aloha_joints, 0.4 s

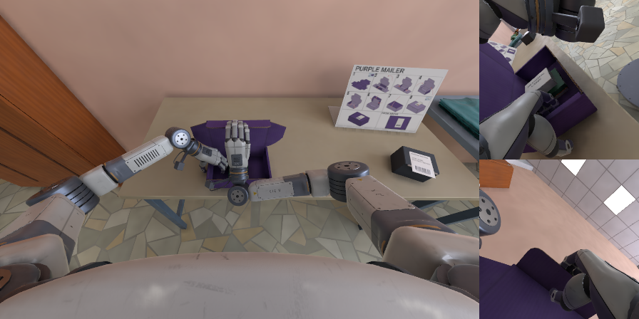R joints 54 17 -104 98 -80 -99 99, 529 23 1019, 100 1 8, -8 7 99, 23, tips 15 29 124, 21 68 125, 4 66 125, -12 66 122, -27 72 109. L joints 46 40 -63 93 84 -63 -51, 494 116 799, 1 3 -100, 0 100 3, 59, tips 15 -10 125, 21 -85 125, 4 -83 125, -12 -84 122, -27 -86 109. Torso joints 700. Base. Head 0 54. Camera 121 0 1402, 58 0 -81, 0 -100 0
[0.806, 0.699, -1.095, 1.622, 1.469, -1.108, -0.896, 0.62, 0.015, -0.010, 0.125, 0.021, -0.085, 0.125, 0.004, -0.083, 0.125, -0.012, -0.084, 0.122, -0.027, -0.086, 0.109, 0.943, 0.292, -1.813, 1.704, -1.393, -1.724, 1.722, 0.24, 0.015, 0.029, 0.124, 0.021, 0.068, 0.125, 0.004, 0.066, 0.125, -0.012, 0.066, 0.122, -0.027, 0.072, 0.109, 0.700, 0.000, 0.000, 0.000, 0.000, 0.948]

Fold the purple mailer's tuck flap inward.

[0.806, 0.692, -1.106, 1.608, 1.455, -1.113, -0.893, 0.63, 0.015, -0.009, 0.125, 0.022, -0.084, 0.126, 0.003, -0.086, 0.126, -0.012, -0.084, 0.122, -0.027, -0.086, 0.109, 0.902, 0.280, -1.772, 1.722, -1.369, -1.708, 1.713, 0.21, 0.015, 0.029, 0.124, 0.021, 0.064, 0.126, 0.005, 0.064, 0.125, -0.012, 0.065, 0.121, -0.028, 0.067, 0.109, 0.700, 0.000, 0.000, 0.000, -0.003, 0.947]
